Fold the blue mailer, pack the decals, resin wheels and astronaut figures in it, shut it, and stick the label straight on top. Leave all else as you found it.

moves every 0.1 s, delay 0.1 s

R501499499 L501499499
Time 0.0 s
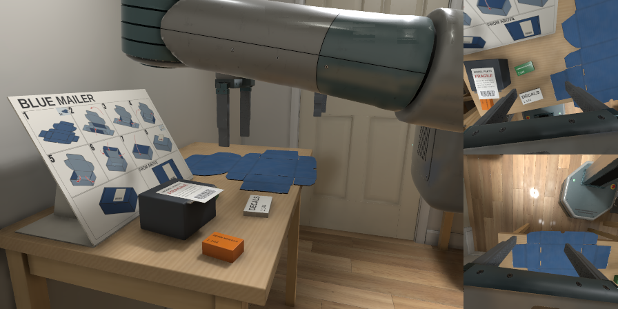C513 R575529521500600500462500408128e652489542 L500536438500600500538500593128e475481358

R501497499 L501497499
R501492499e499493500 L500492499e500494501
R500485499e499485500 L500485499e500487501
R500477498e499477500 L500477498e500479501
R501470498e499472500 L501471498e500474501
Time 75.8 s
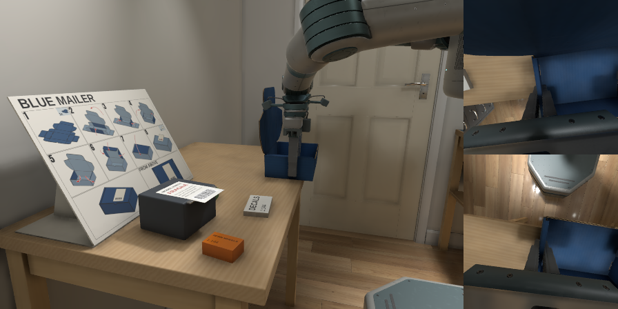C513 R557570523500600501470501405009e595456582 L543569471500600499530501595009e542477390

L501504503
L501508503
L501511503
L500514503
L500516503
L500517503
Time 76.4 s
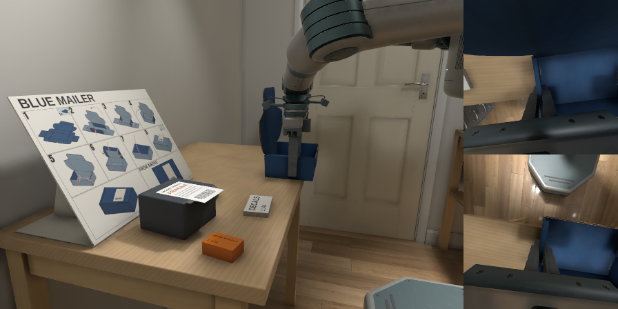C513 R557570523500600501470501405009e595456582 L543569471500600499530501595009e542477391

L501517503
hold
hold
hold
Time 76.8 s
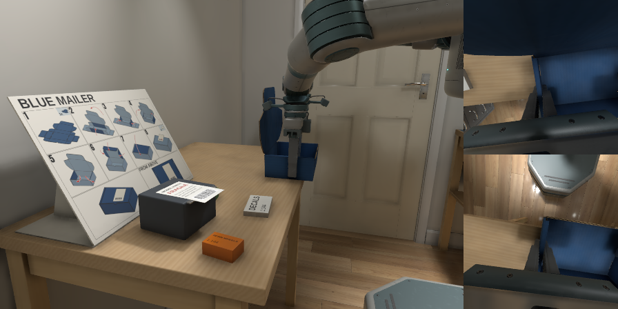C513 R557570523500600501470501405009e595456582 L543570471500600499530501595009e542477391

hold
hold
L501515503
hold
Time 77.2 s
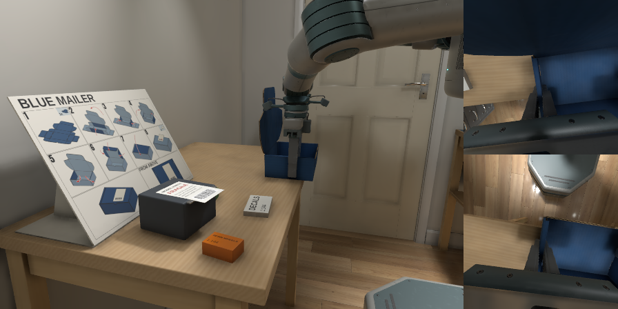C513 R557570523500600501470501405009e595456582 L543570471500600499530501595009e542477391

R500507504 L499511504
R494504508 L495505506
R485502513502499499500 L487502511
R477502518 L477502517500501500500
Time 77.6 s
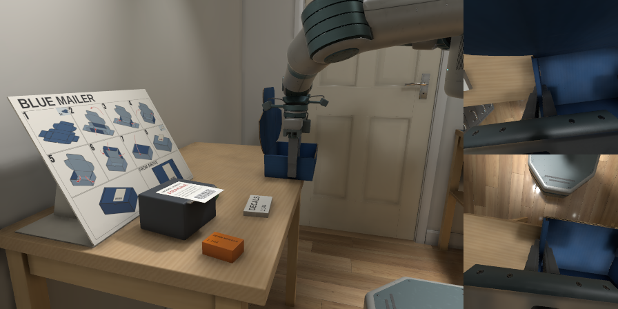C513 R556570524500600501471501404009e595456582 L542570472500600500530501595009e542477391

R473502520502501499500 L470502520
R471502520 L467502521500502500500
R471502520502501499500 L465502521
R470502520 L465502522
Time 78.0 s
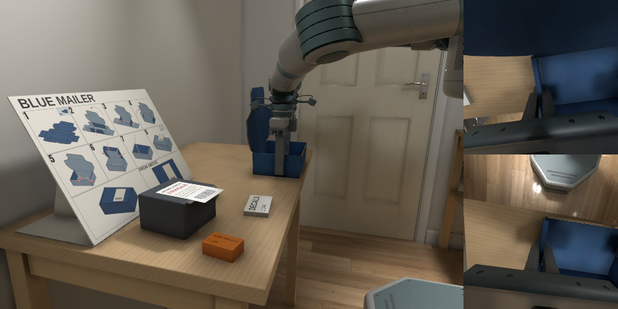C513 R547570530500600501470501405009e595457583 L533570478500600499531501595009e541477397

R470501520502501499500 L464502522500501500500
R471501519 L464502522500501500500
R471501519e491508487 L464502522
R471501518502500499500 L464502522500501500500
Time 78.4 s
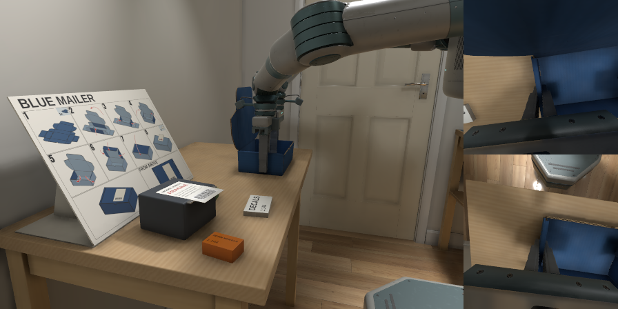C513 R536570537500600501468501405009e595460582 L521570485500600499533501595009e541478405

R477501515 L471502518
R487501509 L482502512
R496501503
hold
